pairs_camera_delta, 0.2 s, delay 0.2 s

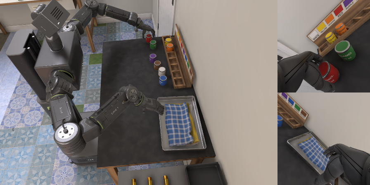R 69 92 999, 11 61 78, 99 -13 -4, 72, tips 13 -3 104, 17 82 105, 3 82 105, -11 82 102, -23 82 89. L 76 -433 1550, 14 60 79, -98 21 1, 65, tips 12 -1 105, 18 -78 106, 4 -77 106, -11 -78 103, -22 -76 91. Base. Camera 998, -5 -61 -79

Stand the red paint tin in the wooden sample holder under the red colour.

R: position x=+0 y=+0 z=+0 rotation rx=+0.1 ry=+0.0 rz=+0.0 grip=+1 thumb thumb_x=+0 thumb_y=-1 thumb_z=+0 index index_x=+0 index_y=+1 index_z=+0 middle middle_x=+0 middle_y=+0 middle_z=+0 little little_x=+0 little_y=+0 little_z=+0 | L: position x=+0 y=+0 z=+0 grip=-28 thumb thumb_x=+0 thumb_y=-15 thumb_z=+0 index index_x=+0 index_y=+16 index_z=+0 middle middle_x=+0 middle_y=+15 middle_z=+0 ring ring_x=+0 ring_y=+15 ring_z=+0 little little_x=-1 little_y=+11 little_z=+1 | base forward=+0 left=+0 turn_left=+0.0
